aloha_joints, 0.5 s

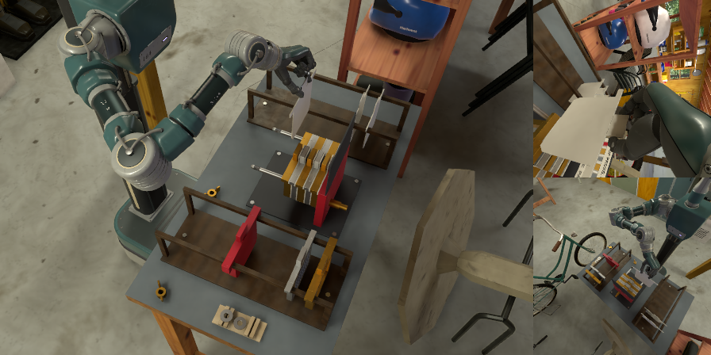R joints 84 33 -69 114 75 -61 -26, 513 82 1163, 57 10 -82, -12 99 3, 23, tips 15 19 124, 15 71 126, 6 43 71, -10 41 62, -21 39 56. Torso joints 749. Base. Camera 878 -735 2048, -28 49 -82, 86 50 0
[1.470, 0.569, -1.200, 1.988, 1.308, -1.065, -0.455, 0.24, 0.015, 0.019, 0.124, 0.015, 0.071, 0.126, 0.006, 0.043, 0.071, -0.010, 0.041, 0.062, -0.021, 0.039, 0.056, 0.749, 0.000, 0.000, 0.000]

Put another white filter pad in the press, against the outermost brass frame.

[1.345, 0.796, -1.185, 2.124, 1.333, -0.992, -0.565, 0.08, 0.015, 0.023, 0.125, 0.015, 0.067, 0.124, 0.006, 0.043, 0.071, -0.010, 0.041, 0.062, -0.021, 0.039, 0.056, 0.754, 0.000, 0.000, 0.000]
